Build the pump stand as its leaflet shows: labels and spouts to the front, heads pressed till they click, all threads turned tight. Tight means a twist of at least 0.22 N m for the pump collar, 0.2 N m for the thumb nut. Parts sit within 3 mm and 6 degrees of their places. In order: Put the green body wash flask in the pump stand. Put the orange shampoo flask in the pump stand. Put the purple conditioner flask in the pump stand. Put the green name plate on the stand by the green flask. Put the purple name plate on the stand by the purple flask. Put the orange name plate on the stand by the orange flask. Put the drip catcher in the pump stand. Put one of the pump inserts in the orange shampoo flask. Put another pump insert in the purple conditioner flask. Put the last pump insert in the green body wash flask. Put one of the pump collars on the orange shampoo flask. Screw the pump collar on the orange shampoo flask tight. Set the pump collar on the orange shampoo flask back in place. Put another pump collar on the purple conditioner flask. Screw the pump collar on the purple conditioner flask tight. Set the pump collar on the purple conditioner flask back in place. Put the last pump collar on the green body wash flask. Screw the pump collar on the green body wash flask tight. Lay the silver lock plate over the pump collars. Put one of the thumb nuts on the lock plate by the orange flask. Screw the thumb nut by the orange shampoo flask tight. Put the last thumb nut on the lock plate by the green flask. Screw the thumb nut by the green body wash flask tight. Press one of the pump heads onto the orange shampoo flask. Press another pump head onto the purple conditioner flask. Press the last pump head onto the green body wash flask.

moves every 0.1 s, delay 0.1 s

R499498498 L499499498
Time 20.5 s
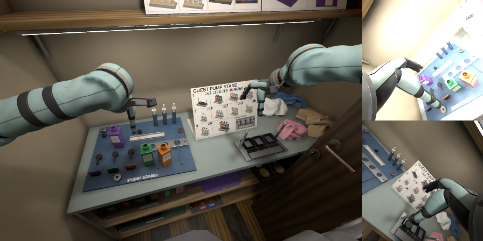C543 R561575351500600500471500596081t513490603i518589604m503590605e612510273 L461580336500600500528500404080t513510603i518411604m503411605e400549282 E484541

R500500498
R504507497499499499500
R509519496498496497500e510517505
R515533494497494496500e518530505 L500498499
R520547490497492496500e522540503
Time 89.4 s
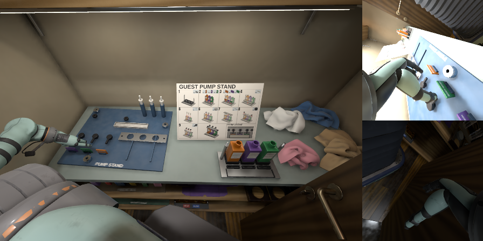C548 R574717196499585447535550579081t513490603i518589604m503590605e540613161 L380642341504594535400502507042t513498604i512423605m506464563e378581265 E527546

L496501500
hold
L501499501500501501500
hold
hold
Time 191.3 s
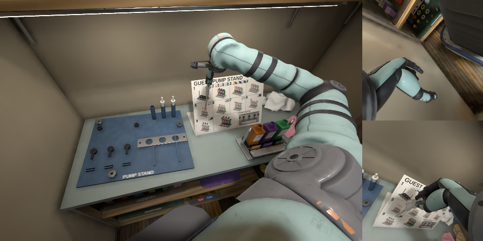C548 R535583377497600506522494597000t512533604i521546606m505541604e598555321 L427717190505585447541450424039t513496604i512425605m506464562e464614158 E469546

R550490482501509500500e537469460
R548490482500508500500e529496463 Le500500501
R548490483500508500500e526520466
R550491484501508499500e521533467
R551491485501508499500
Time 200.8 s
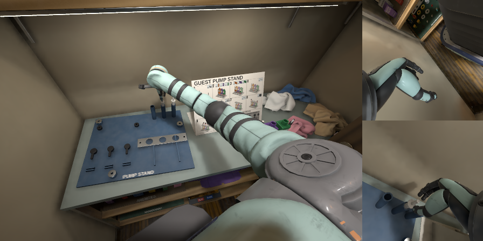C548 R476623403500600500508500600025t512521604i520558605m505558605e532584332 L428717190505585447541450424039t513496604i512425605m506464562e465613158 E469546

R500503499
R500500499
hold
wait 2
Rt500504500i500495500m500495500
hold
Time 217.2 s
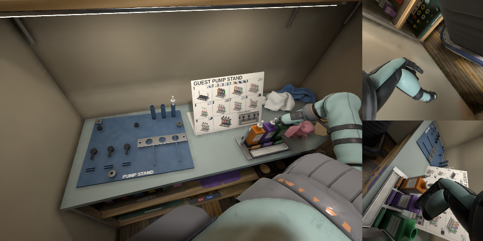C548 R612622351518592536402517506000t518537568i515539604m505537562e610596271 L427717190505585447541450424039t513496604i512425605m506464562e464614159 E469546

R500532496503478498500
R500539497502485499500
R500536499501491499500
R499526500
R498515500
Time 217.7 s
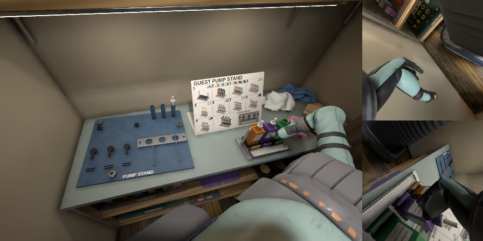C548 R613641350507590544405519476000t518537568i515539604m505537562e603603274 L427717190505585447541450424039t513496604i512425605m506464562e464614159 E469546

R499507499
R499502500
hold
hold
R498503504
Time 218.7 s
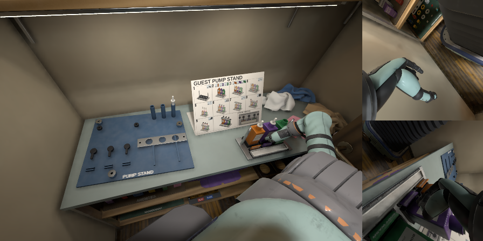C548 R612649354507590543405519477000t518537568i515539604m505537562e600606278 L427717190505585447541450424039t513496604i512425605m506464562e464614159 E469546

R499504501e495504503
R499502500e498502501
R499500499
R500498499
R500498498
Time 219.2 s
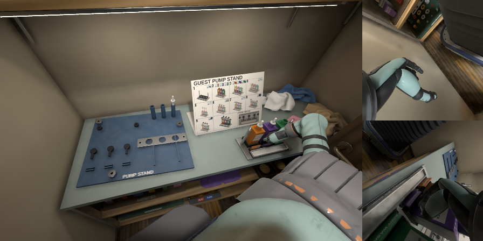C548 R612651354507590544405519477000t518537568i515539604m505537562e598607279 L427717190505585447541450424039t513496604i512425605m506464562e464614159 E469546

R499498498
R499499498
hold
R499499499
R499498500
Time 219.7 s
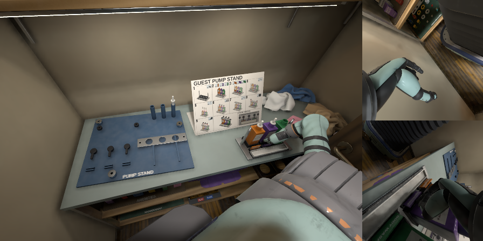C548 R612651353507590544405519477000t518537568i515539604m505537562e599607278 L427717190505585447541450424039t513496604i512425605m506464562e464614159 E469546

R499495500
R499492500
R499489498
R500487495
R501487494
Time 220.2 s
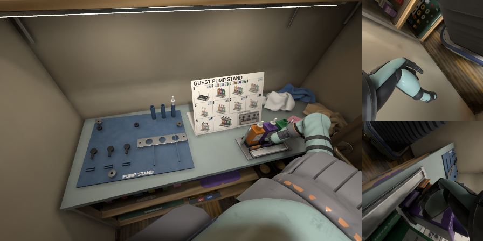C548 R612648352508590544405519477000t518537568i515539604m505537562e600605276 L427717190505585447541450424039t513496604i512425605m506464562e464614159 E469546

R500489495
R499492496
R500495498
hold
hold
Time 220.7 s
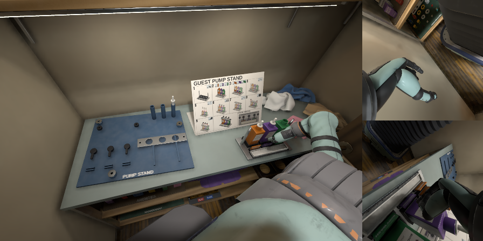C548 R613644350508590544405519477000t518537568i515539604m505537562e602604274 L427717190505585447541450424039t513496604i512425605m506464562e464614159 E469546

hold
Rt500500501i500503501
Rt499499513i499515504m500501510
Rt497485531i500528504m499511528
Rt496462534i502541500m499537540
Rt497458522i504535497m501548531
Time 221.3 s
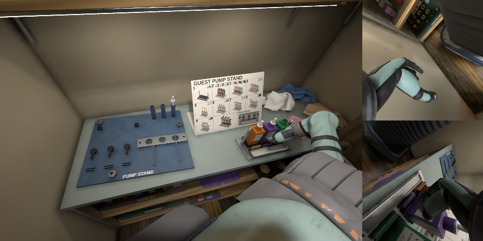C548 R613644350507590544405519477007t516531591i514559608m504541583e602604274 L427717190505585447541450424039t513496604i512425605m506464562e464614159 E469546

Rt498467506i505523496m501540514
Rt499484498i504510497m501522501
Rt499493498
hold
R498494500t500508501i500492501m500495500
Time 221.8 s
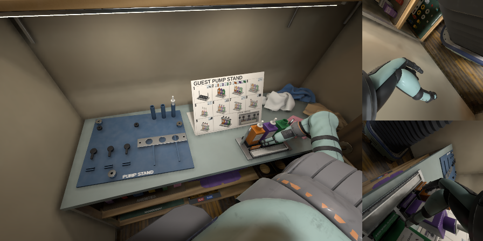C548 R613644350507590544405519477081t513490603i520589604m505589605e602604274 L427717190505585447541450424039t513496604i512425605m506464562e464614159 E469546

R498485500t500514501i500486501m500489500
R499472500t500514501i500486501m500488500
R499459500t500511500i500488500m500489500e516482498
R497451501500501500500t500511500i500488500m500488500e518477499
R493447503499502501500t500512500i500489500m500488500e520473500
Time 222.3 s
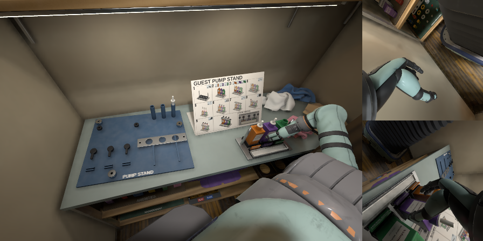C548 R613630350508590544405520477054t513507605i520571605m505575605e609597272 L427717190505585447541450424039t513496604i512425605m506464562e464614159 E469546

R485449507498505501500t500511500i500489500m500488500e518473504
R475454512497509501500t500509500i500495500m500489500e513476508
R465461517497513501500t500503500i500496500m500495500e508481513
R457470520496516502500e503487517
R452479522496518503500t500505499i500495499m500498499
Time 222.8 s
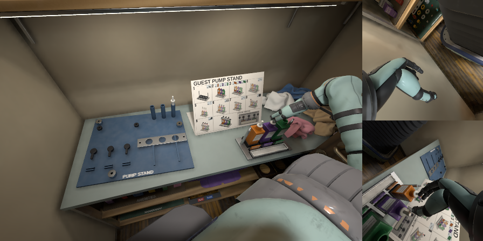C548 R601607355514592538402518493028t513519605i520559605m505560606e615585278 L427717190505585447541450424039t513496604i512425605m506464562e464614159 E469546

R450485524496519503500t500502500i500499500m501498500
R450489524496519503500t500504499i500498499m500497499
R449490524497519504500t500499500i500501500m500499500e492492530
R449490525497519504500t500499500e489493532
R449489525497519504500
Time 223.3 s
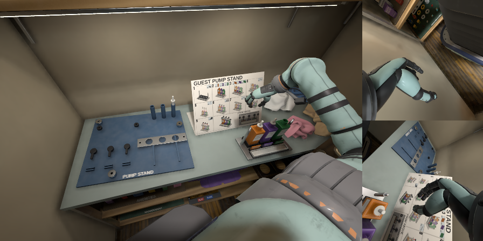C548 R574600368521595523405514526022t513522604i520556605m505557605e612579293 L427717190505585447541450424039t513496604i512425605m506464562e464614159 E469546

R449489524497519505500
R450489524498519505500
R450490524498519505500e479489535
R450490524499519506500e473493536
R450489524499519506500e469496535
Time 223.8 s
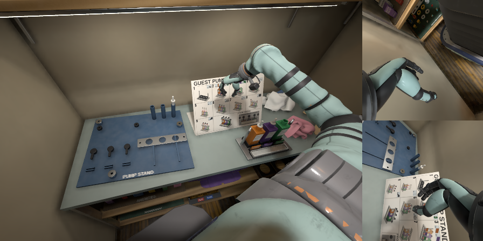C548 R548595380520598509419511558024t513521604i520557605m505557605e602570313 L427717190505585447541450424039t513496604i512425605m506464562e464614159 E469546

R450488523499519506500e465499534
R449489523500519506500e460501533
R449489523500519506500e456502531
R449488523500519506500e453501528
R450489523501519505500e451499525
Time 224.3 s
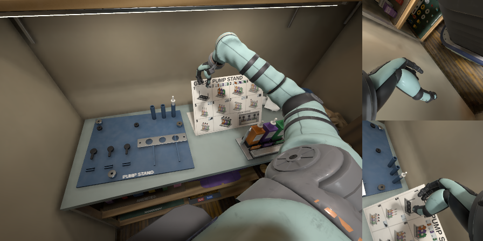C548 R521590392512599500444506583024t513521604i520557605m505557605e580570331 L427717190505585447541450424039t513496604i512425605m506464562e465614158 E469546

R450492522502519505500e449500521
R450498522502519506500
R454510520502517505500
R462525516502514504500
R473535511502510503500
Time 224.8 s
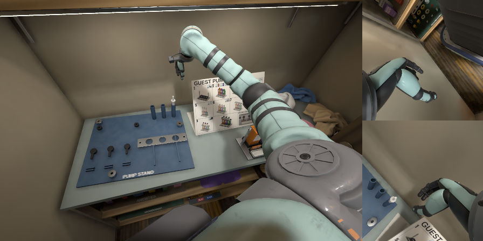C548 R496592404502600498475502597024t513521604i520557605m505557605e554571338 L428717190505585447541450424039t513496604i512425605m506464562e465613158 E469546

R486540506502506502500
R494536501
R498526499
R500516499
R500507499
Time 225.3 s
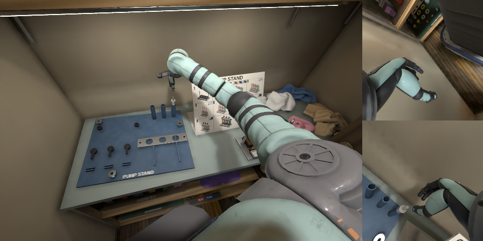C548 R490610407500600499482501598024t513521604i520557605m505557605e550578336 L428717190505585447541450424039t513496604i512425605m506464562e465613158 E469546

R500502499
hold
hold
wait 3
R501498498
hold
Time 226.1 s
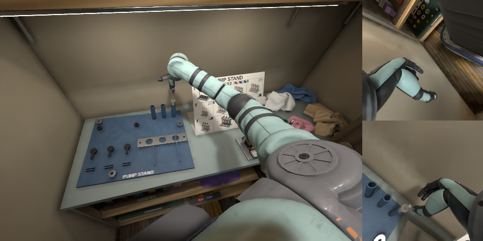C548 R490612407500600500482500598024t513521604i520557605m505557605e550579336 L428717190505585447541450424039t513496604i512425605m506464562e465613158 E469546

R501498499
hold
hold
R500506498
R500515498
R501519498
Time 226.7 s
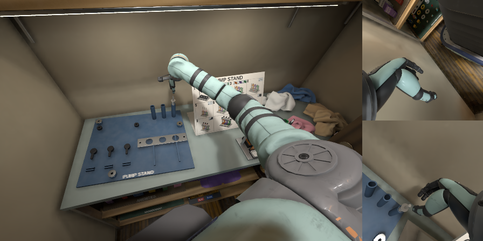C548 R490614406500600500482500598024t513521604i520557605m505557605e551580335 L428717190505585447541450424039t513496604i512425605m506464562e465613158 E469546

R501520498
R500517498
R500512499
R500507499
R500503499
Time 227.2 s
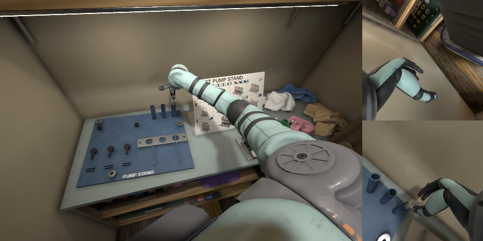C548 R490624406500600500482500598024t513521604i520557605m505557605e550584333 L428717190505585447541450424039t513496604i512425605m506464562e465613158 E469546

R500500499
hold
hold
Rt500505500i500496500m500495500
hold
Rt500505500i500496500m500495500
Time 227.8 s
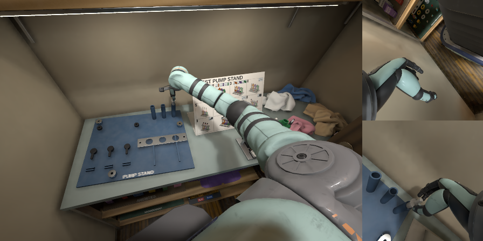C548 R490625406500600500482500598017t513524604i520554605m505554605e550584333 L428717190505585447541450424039t513496604i512425605m506464562e465613158 E469546

Rt500504500i500496500m500495500
Rt500504500i500496500m500495500
Rt500504500i500496500m500495500
Rt500504500i500496500m500495500
Rt500504500i500496500m500495500
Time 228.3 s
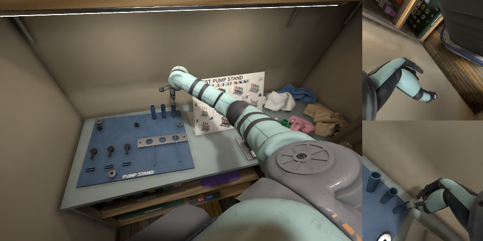C548 R490625406500600500482500598005t513530605i520549605m505547605e550584333 L428717190505585447541450424039t513496604i512425605m506464562e465613158 E469546

Rt500505500i500495500m500495500
Rt500502499i500499499m500499499
Rt500506498i499498499m500499499
Rt501509496i499497498m500498498
Rt501508497
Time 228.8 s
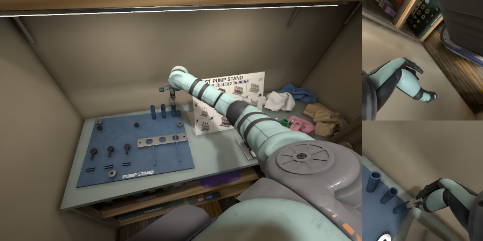C548 R490625406500600500482500598001t513532604i520548605m505544605e550584333 L428717190505585447541450424039t513496604i512425605m506464562e465613158 E469546

Ri499495499m500497499
R500496499i499494498m500497499
R500492499
R500484499
R500474499
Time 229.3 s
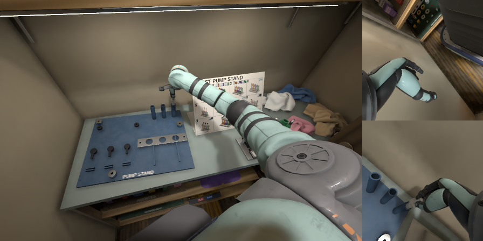C548 R490622406500600500482500598000t513533604i520547605m505543605e551583334 L428717190505585447541450424039t513496604i512425605m506464562e465613158 E469546

R500465499
R500459499
R500457499
R500458499
R500464499
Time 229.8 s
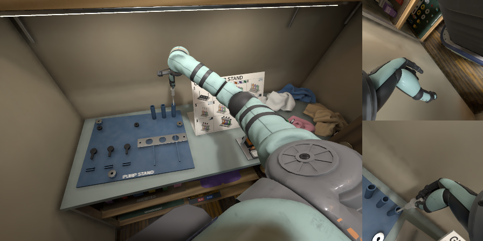C548 R490601406500600500482500598000t513533604i520547605m505543605e551575337 L428717190505585447541450424039t513496604i512425605m506464562e465613158 E469546

R500475499e499486504
R500484499
R500490499
R500495499
hold
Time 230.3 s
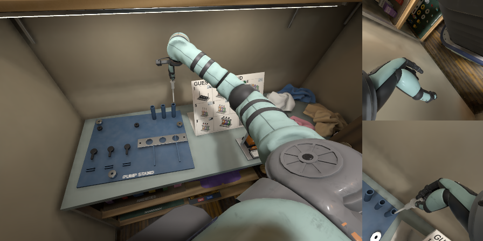C548 R490594406500600500482500598000t513533604i520547605m505543605e550571338 L428718190505585447541450424039t513496604i512425605m506464562e465614159 E469546

hold
R502489497500501500500
R506481493500503500500
R515481485501506500500
R526485476501509500500
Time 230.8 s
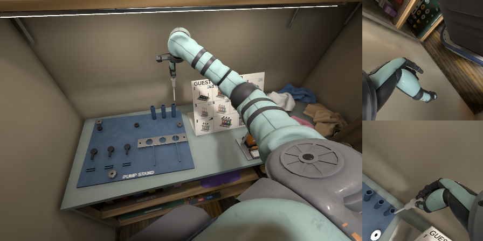C548 R494589403500600501487499599000t513533604i520547605m505543605e554570338 L428718190505585447541450424039t513496604i512425605m506464562e465614158 E469546

R535489468500513500500
R541492464500515500500
R542493463500515500500m500499500
R542493463499515499500
R543493464499516499500
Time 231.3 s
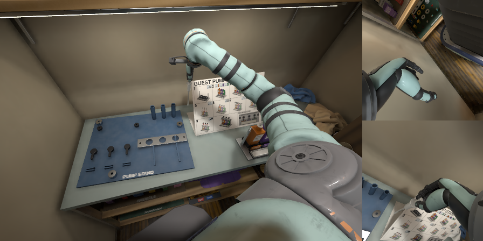C548 R514585385499600503513497599000t513533604i520547605m505543605e575569333 L427718190505585447541450424039t513496604i512425605m506464562e464614159 E469546

R544494466499517500500
R545493468499517500500
R547493470499517499500
R549493473499517499500e538459470
R549493476499517499500e534455465
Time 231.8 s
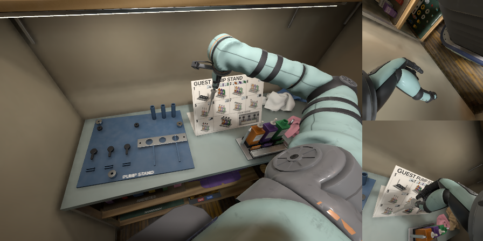C548 R540582368500600504543497590000t513533604i520547605m505543605e599551320 L427718190505585447541450424039t513496604i512425605m506464562e464614159 E469546

R544494480500515499500e527455464
R537494485500512499500e521474469
R536494488499512499500e518502476
R543494490499514499500e521523476
R551493492500516499500e519524474
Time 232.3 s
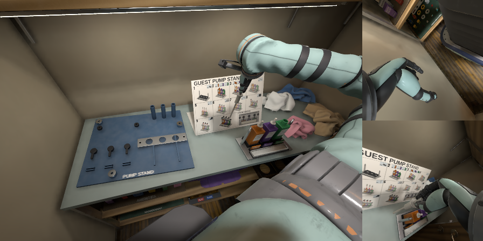C548 R563579360501600504564496577000t513533604i520547605m505543605e612545304 L428717190505585447541450424039t513496604i512425605m506464562e465613159 E469546

R556493495500517499500e518513471
R556494498500517499500e514502473
R554493502501517498500e510500479
R554493505501517498500e508501482
R554493507500516498500e506500486
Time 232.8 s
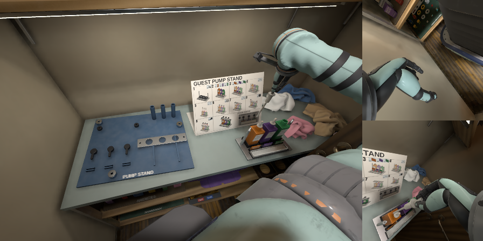C548 R593576361502600505584496554000t513533604i520547605m505543605e619550291 L427718190505585447541450424039t513496604i512425605m506464562e464614159 E469546

R554495508500516498500
R554497508501516498500
R552502507501515498500t502506498i498494498
R545511506501513499500
R535519505501511499500
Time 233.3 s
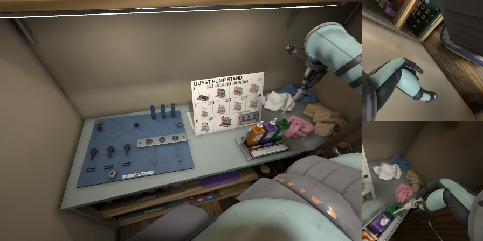C548 R621577364504600504596495529000t514533604i520548605m505543605e620554288 L427718190505585447541450424039t513496604i512425605m506464562e464614159 E469546

R520520503
R508516501500502498500
R501509500500501499500t500505499m500500499
R499504500t500504499i499495498m500501500
R499501500
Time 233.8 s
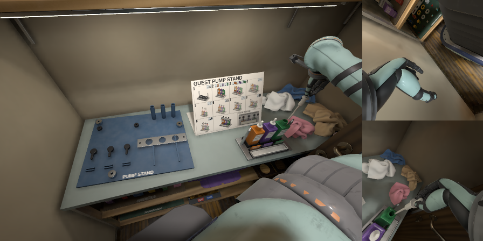C548 R627585365505600504597494523000t513532604i520547605m505543604e620558287 L427718190505585447541450424039t513496604i512425605m506464562e464614159 E469546

hold
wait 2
R498498500
R498499500
R498503502500500502500
R498508504500500503500e498507504
